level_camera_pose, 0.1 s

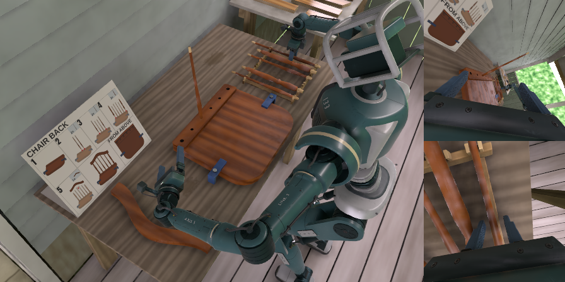R 417 1189 1504, -1 100 1, 53 0 85, 40. L -126 1004 731, -2 8 100, 57 -82 8, 110. Base. Camera 1951, 1 78 63, 100 -1 0
R604797626499600501553500585040 L469751433498508600557418508110 B500500500

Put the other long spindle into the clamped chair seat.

R604797626499600501553500585002
